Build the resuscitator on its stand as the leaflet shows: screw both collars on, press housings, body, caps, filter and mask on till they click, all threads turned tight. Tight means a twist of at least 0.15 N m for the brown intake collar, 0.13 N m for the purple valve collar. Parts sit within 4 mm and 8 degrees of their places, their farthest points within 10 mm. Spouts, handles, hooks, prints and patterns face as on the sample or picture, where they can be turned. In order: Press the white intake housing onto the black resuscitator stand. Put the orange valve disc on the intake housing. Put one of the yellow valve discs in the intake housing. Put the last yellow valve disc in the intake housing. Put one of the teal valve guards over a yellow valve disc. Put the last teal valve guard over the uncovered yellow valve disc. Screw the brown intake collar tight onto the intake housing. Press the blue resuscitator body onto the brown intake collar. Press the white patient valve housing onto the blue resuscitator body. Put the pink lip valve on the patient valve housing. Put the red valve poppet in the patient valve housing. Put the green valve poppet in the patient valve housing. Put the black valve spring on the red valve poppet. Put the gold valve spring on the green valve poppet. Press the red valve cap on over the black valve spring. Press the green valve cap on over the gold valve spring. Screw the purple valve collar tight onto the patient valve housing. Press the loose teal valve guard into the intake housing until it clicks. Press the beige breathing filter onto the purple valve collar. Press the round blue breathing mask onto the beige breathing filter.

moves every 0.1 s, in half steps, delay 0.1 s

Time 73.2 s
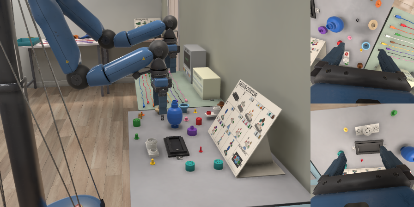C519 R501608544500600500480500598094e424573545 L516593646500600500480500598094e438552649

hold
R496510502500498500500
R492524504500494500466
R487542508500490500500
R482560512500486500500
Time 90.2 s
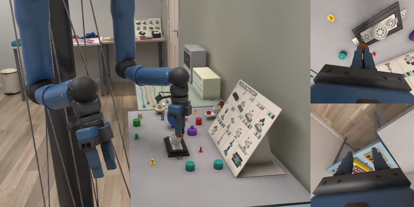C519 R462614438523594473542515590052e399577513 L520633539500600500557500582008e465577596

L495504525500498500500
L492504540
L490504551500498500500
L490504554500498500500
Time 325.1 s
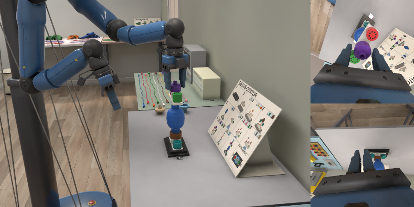C519 R461601530532594490481517597012e373580558 L517590555500600500583500556057e456537608

L500498500500392500500
L500498500500392500500
L500500500500392500500
L500500500500392500500
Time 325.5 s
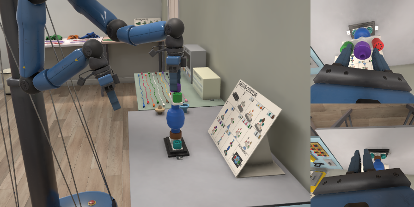C519 R461601530532594490481517597012e373580558 L517590555500600500515500599057e456537607

L500498500500392500500
L500498500500392500500
L499500502500392500500
L499500502498392499500
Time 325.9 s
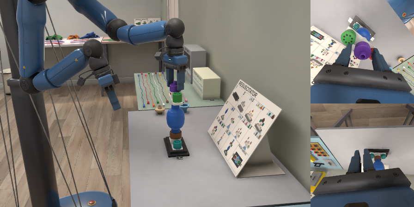C519 R461601530532594490481517597012e373580558 L517590555500600501437500577057e457536607

L500498500498392499500
L500500500500392500500
L500500500500392500500
L500500500500392500500
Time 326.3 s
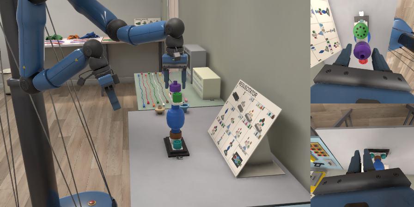C519 R461601530532594490481517597012e373580558 L517590555500600500400500505057e457536607

L500498500500400500500
L500498500500438500500
L500500500500478500500
hold
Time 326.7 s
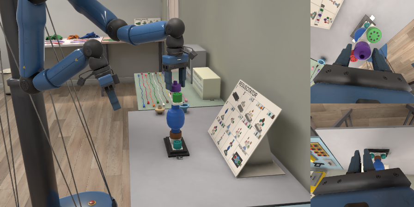C519 R461601530532594490481517597012e373580558 L517590555500600500419500441057e457536607

L499498502500502500460
L500498500500502500460
L500500500500500500460
hold
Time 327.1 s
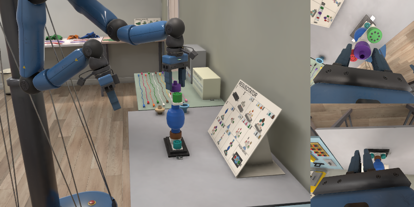C519 R461601530532594490481517597012e373580558 L517590555500600500420500440057e457536607

hold
L498500499500500500460
L498500499500508500490
L500500500500546500490
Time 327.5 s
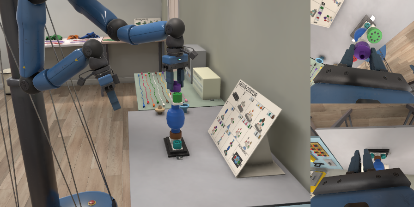C519 R461601530532594490481517597012e373580558 L517590555500600500420500440042e457536607

L500500500500586500490
L499500502500604500500
L499500502500608500500
L500502500500608500500
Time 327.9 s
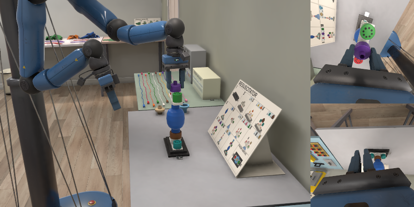C519 R461601530532594490481517597012e373580558 L517590555500600500400500491042e456537607

L500502500500610500500
L500502500500610500500
L500502500500608500500
L500502500500608500500
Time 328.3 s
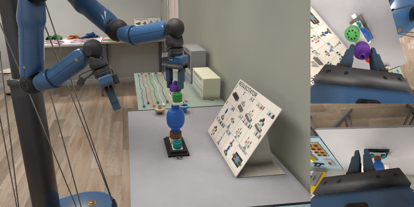C519 R461601530532594490481517597012e373580558 L516590555500600500427500568042e456537607

L500502500500608500500
L500502500500608500500
L500502500500608500500
L500502500500608500500
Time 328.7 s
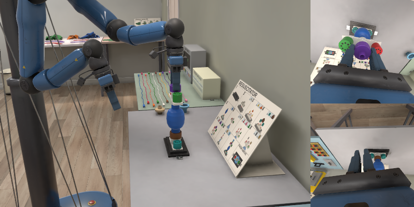C519 R461601530532594490481517597012e373580558 L516590555500600500501500600042e456537607

L500502500500608500500
L500502500500608500500
L500502500500608500500
L500502500500608500500
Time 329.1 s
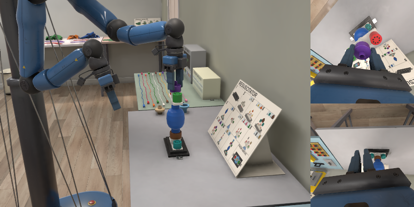C519 R461601530532594490481517597012e373580558 L516590555500600500574500567042e456537608

L500502500500608500500
L500502500500608500500
L500502500500608500500
L500502500500608500500
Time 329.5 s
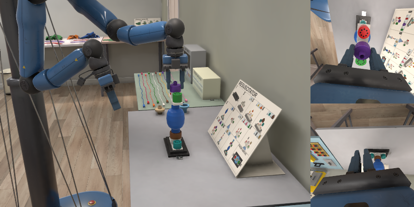C519 R461601530532594490481517597012e373580558 L517590555500600500600500490042e457537608

L500502500500608500500
L498502499500608500500
L498502499500608500500
L500502500500608500500
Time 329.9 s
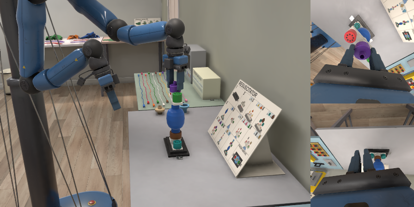C519 R461601530532594490481517597012e373580558 L517590555500600500560500420042e457537607

L500502500499610502500
L500502500500610500500
L498502499500606500490
L498500499500568500490
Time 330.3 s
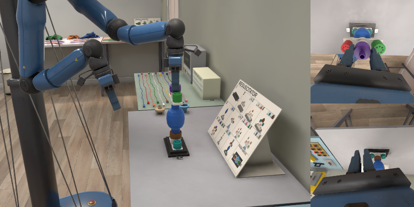C519 R461601530532594490481517597012e373580558 L517590555500600500483500401044e457536607

L500500500500526500490
L500500500500508500490
L500500500500506500490
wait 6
L500500500500506500510
L500500500500506500507
hold
hold
